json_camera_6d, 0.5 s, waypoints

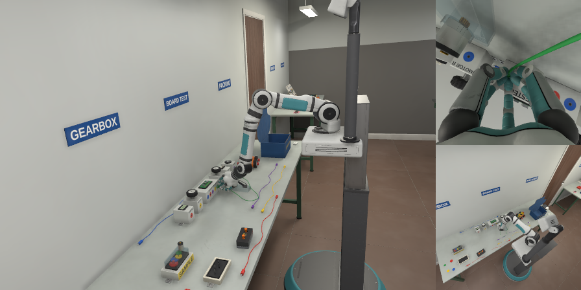R 27 259 1970, -50 50 70, -83 -5 -56, 7, tips 0 -12 146, 13 -2 146, 7 9 145, -6 9 145, -9 -3 144. Base. Camera 843, -8 -96 -28
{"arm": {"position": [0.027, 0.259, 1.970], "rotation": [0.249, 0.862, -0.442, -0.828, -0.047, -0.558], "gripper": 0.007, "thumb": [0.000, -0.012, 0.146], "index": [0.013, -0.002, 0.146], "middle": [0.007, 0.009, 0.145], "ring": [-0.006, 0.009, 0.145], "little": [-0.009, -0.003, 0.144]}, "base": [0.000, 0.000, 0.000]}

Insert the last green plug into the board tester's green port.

{"arm": {"position": [0.017, 0.256, 1.972], "rotation": [0.250, 0.861, -0.443, -0.830, -0.045, -0.556], "gripper": 0.000, "thumb": [0.000, -0.001, 0.139], "index": [-0.006, 0.002, 0.135], "middle": [-0.003, -0.004, 0.135], "ring": [0.003, -0.004, 0.136], "little": [0.004, 0.002, 0.136]}, "base": [0.000, 0.000, 0.000]}
